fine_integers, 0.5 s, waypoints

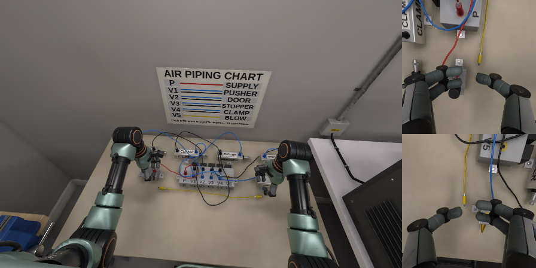R 469 -210 94, -3 17 -99, 98 21 1, 21, tips 0 -20 130, 12 19 131, -12 19 131. L 484 240 101, 2 -19 -98, -100 -7 -1, 21, tips 0 20 130, 12 -19 131, -12 -19 130. Base. Camera 132 8 769, 66 7 -75, 10 -100 0
46877,-21021,9388,-18956,-23364,-1745,2145,0,-1978,12984,1152,1891,13061,-1151,1864,13076,48359,23995,10093,21975,-20529,2185,2145,0,1982,12959,1152,-1863,13050,-1151,-1882,13027,0,0,0

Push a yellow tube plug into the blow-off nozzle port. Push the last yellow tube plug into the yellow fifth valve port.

45074,-20447,2898,-18009,-25737,-50,2153,0,-1990,12990,1151,1868,13049,-1152,1939,13087,45236,21308,2937,22524,-21827,-9,2173,0,1995,13001,1152,-1867,13057,-1151,-1956,13005,1,-2,0
